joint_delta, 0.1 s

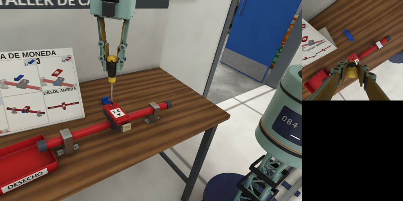R joints 36 40 101 0 40 -83, 663 -466 1112, 0 0 -100, -73 69 0, 32. Torso joints 286. Base. Camera 980 128 1420, -55 -63 -55, -80 59 12

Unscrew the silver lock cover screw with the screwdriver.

R500499501500499715468 B500500500
